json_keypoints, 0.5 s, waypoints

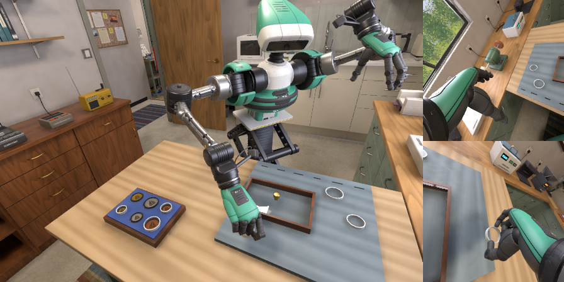R 581 -470 65, 0 -1 -100, 100 10 0, 23, tips 17 20 107, 17 72 108, 6 44 63, -10 42 57, -22 41 51. L 493 27 363, 0 0 -100, -100 0 0, 96, tips 15 12 123, 21 -106 124, 4 -106 125, -13 -107 122, -28 -104 102. Base. Camera 905 -671 564, -81 31 -49, 39 92 -8
{"right": {"points": [580.8, -468.9, 185.5, 559.6, -471.6, 65.4, 602.5, -467.5, 65.5], "thumb": [16.7, 20.0, 107.0], "index": [16.6, 71.9, 108.2], "middle": [6.0, 44.4, 63.3], "ring": [-10.1, 41.8, 56.7], "little": [-21.7, 41.5, 51.4]}, "left": {"points": [493.0, 27.1, 482.7, 434.9, 26.8, 362.8, 550.9, 26.9, 362.6], "thumb": [15.1, 12.0, 123.1], "index": [21.1, -105.7, 124.2], "middle": [4.0, -106.2, 125.3], "ring": [-12.5, -106.9, 121.6], "little": [-28.1, -104.4, 102.2]}, "base": [0.0, 0.0, 0.000]}

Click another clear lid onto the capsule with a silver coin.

{"right": {"points": [501.9, -567.8, 186.7, 487.6, -569.7, 66.7, 515.5, -567.0, 66.6], "thumb": [16.8, 27.1, 104.8], "index": [17.8, 64.0, 105.7], "middle": [6.0, 44.6, 63.1], "ring": [-10.1, 42.8, 55.7], "little": [-21.0, 41.3, 51.3]}, "left": {"points": [493.0, 27.0, 482.7, 435.0, 26.9, 362.7, 551.0, 27.1, 362.7]}}
